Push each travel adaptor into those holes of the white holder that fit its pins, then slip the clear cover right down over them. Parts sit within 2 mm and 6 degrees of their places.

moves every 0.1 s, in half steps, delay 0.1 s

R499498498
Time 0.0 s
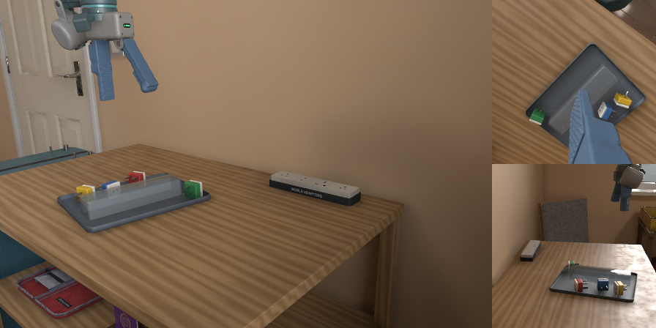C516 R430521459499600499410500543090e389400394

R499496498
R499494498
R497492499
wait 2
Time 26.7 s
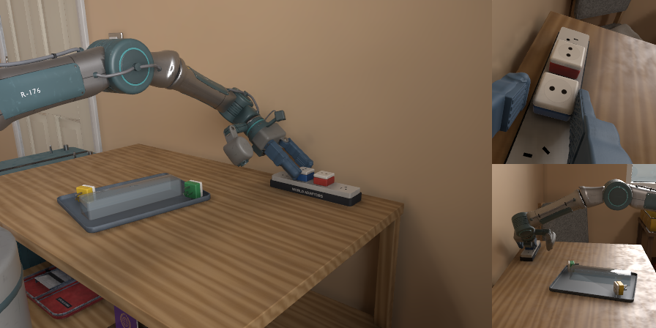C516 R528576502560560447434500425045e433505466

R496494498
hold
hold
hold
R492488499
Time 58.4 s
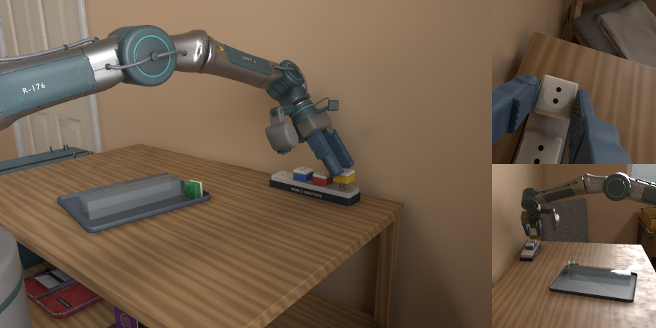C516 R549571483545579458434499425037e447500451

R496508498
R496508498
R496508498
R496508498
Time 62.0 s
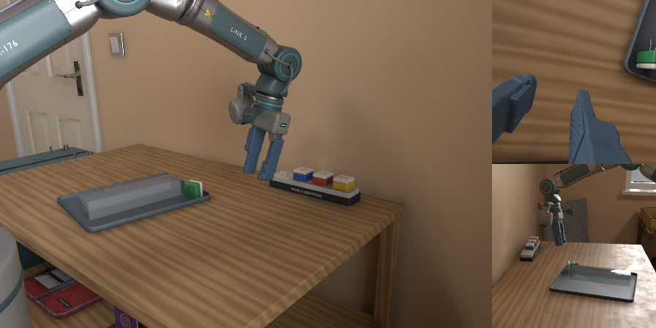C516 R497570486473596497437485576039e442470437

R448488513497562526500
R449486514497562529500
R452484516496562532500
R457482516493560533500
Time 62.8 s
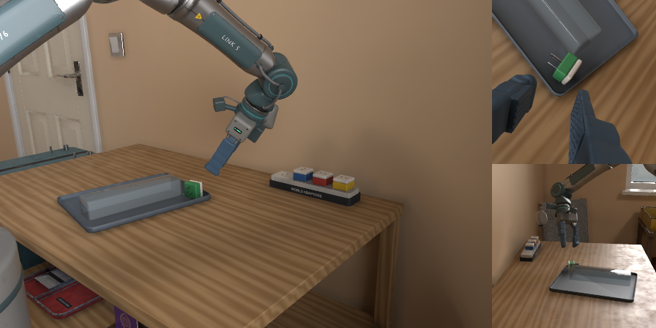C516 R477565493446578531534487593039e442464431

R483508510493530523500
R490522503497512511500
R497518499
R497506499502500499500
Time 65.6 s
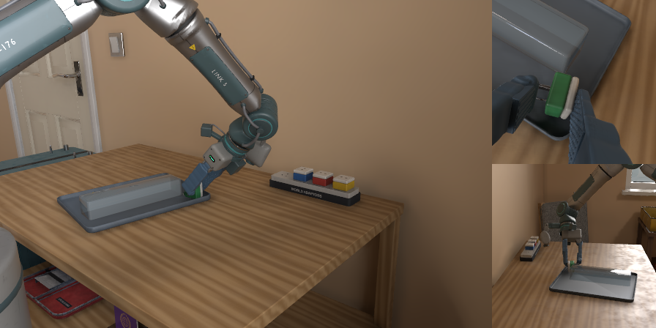C516 R466580498442571540557500582029e444470434

hold
hold
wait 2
R499470498
R501442497499500496500
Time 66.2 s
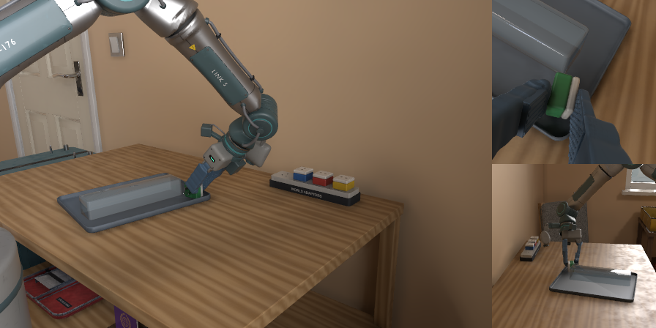C516 R466580498442571540557500582025e444470434

R512430497495490475500
R524440496487480453500
R531460497482472438500
R537480496483470434500
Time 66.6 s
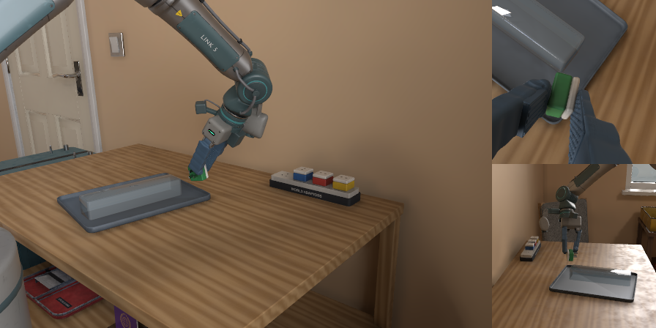C516 R470567497456584531548493587025e436459432

R540490496485468434500
R542492496488466434500
R541492496489462434500
R543494498490458436500
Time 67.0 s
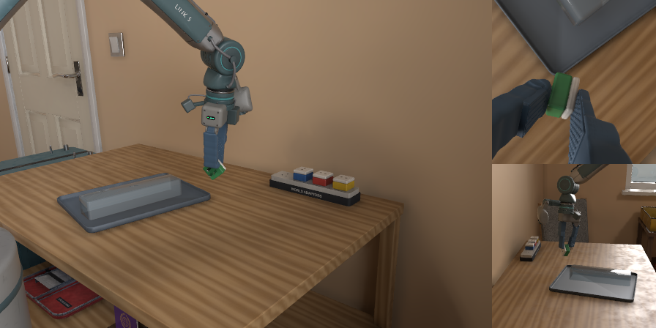C516 R478566496494599516521486597025e424449433

R545496501493454440500
R547498502496450442500
R548498502500446446500
R546500502501446450500
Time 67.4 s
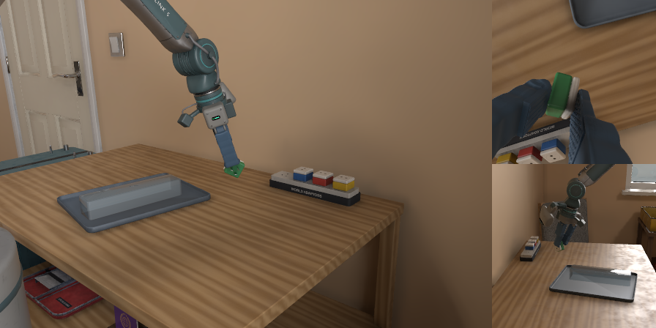C516 R488565497530594516481489598025e416445433

R540504504504450460500
R532508505506456471500
R531508504507458477500
R533512505509450478500
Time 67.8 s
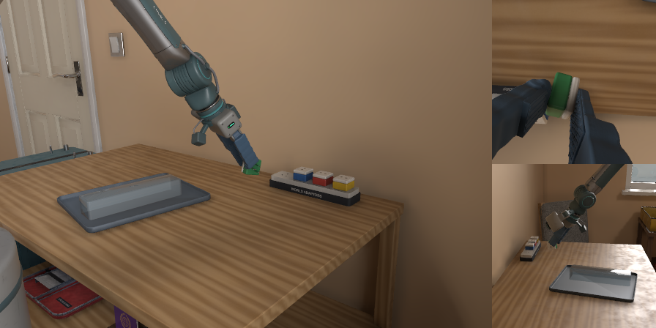C516 R497567498545583532447496585025e417444431

R538518507514440478500
R539530505516436482500
R535542505517438489500
R521546501511456494500
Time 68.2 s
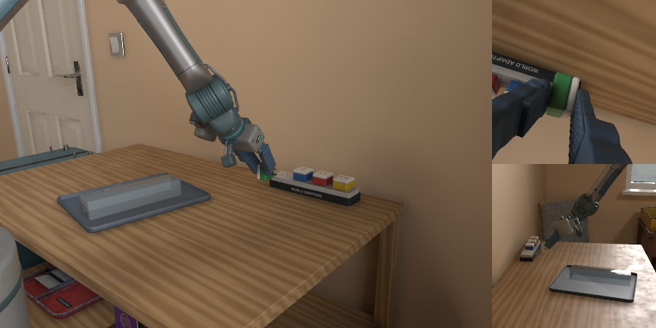C516 R504571499539574555420498559025e428450428

R507540500
R498526501
R497516499
R498508496500500500500
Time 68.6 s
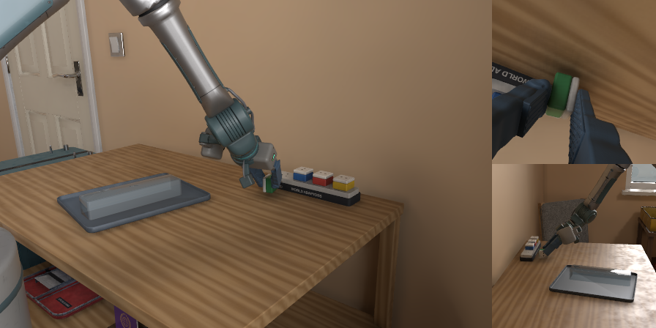C516 R507580500529570565410498543025e438458428

R499502498
hold
hold
R497500499
R497502499500500500516
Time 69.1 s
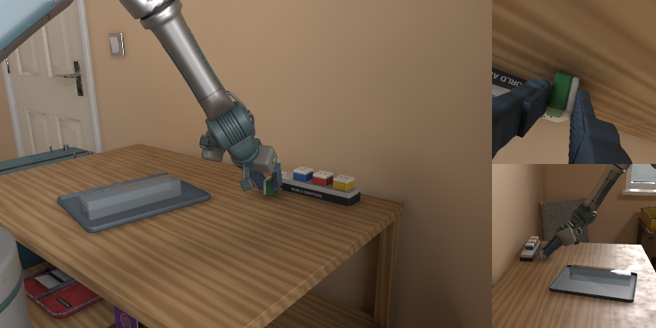C516 R507581500529570565409498542025e438459428

hold
hold
hold
hold
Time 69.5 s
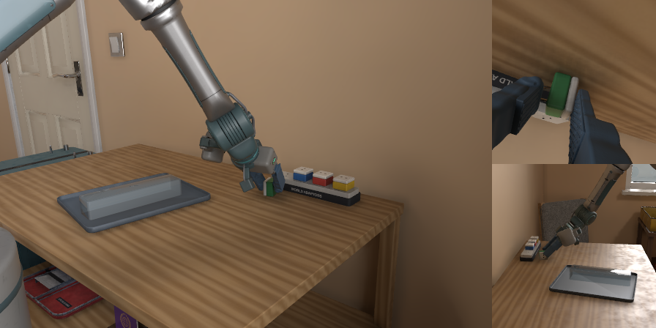C516 R507582500529570565409498542032e439459428

hold
R496496497
R491486496
R486474491502500499510
R483456484
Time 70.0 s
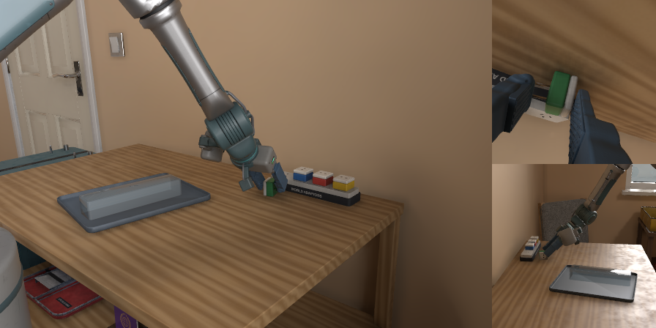C516 R506580499529570565409498542041e438459428

R490446480498504501500
R518440491492528502500
R548448506486552503500
R562464521488566503500
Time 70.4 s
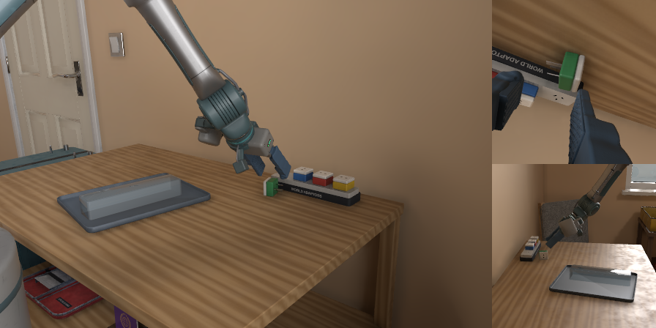C516 R508570497536573559416498554051e432451425

R559480526490572503500
R541490525494572503500
R527486524497568500500
R516484523499568497500
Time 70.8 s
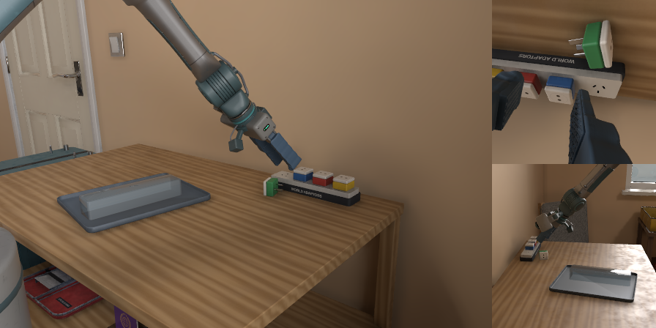C516 R518567502556577530451501587051e427453434

R499488520500572496500
R480492520500574494500
R463494518502574492500
R444500515501572490500
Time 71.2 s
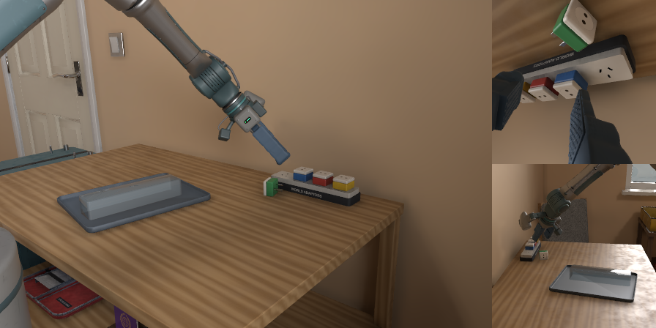C516 R517565506566575498501501600051e424459446

R429506512501570488500
R441518510500550492500
R470528504499526496500
R492524497
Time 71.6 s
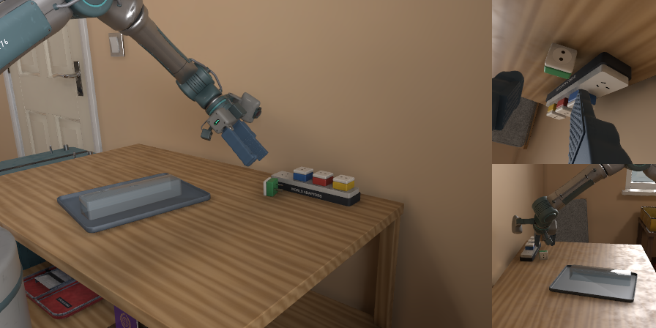C516 R506566509564571473540499592051e419469459

hold
hold
hold
R505522496499498498500
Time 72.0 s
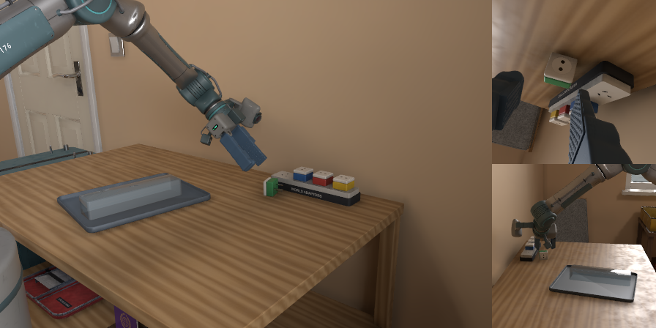C516 R505570508563571470543500590051e419472461

R512546492
R519556489
R523544487
R520532486
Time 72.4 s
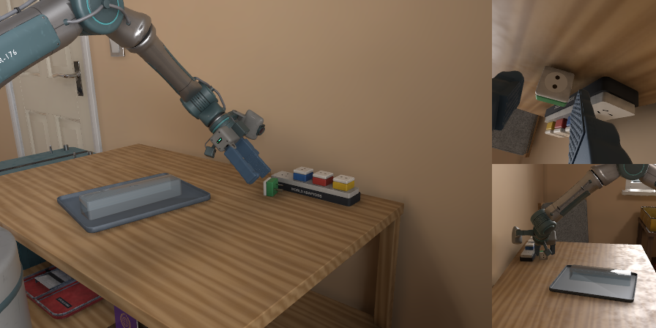C516 R508578507564570470543500590051e422477462

R515520489
R508510489
R503504492
R500500496
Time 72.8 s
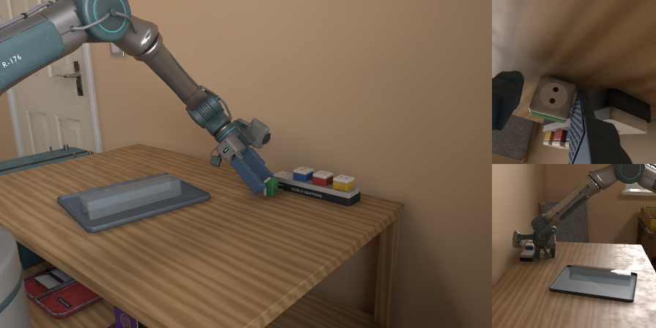C516 R512583505564570470543500590051e424480462

hold
hold
R497496499500500500460
R497496499500500500460
R497496499500500500460
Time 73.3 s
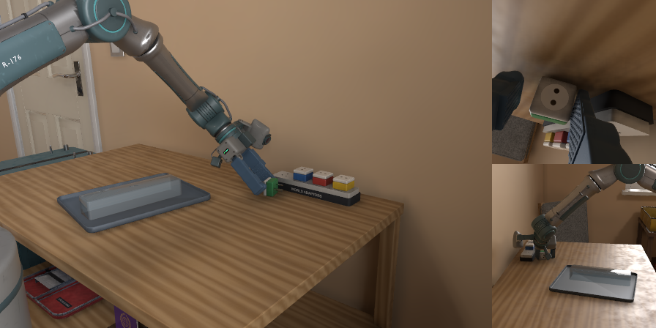C516 R512584504564571470543500590051e425480462

R499496498500498500460
R499496498500500500490
R499496498500500500490
R497496499500500500490
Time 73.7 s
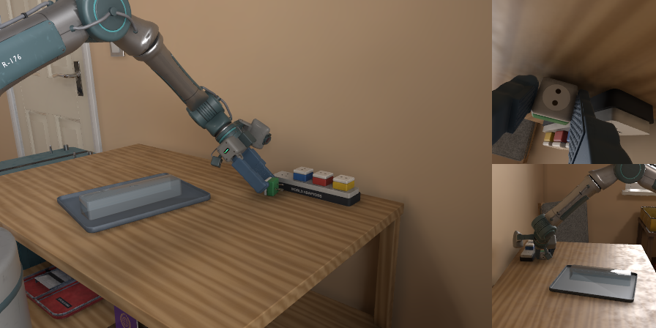C516 R512583504564571470542500591037e425480462

R497496499
hold
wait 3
R497472499
R497446499498498501500
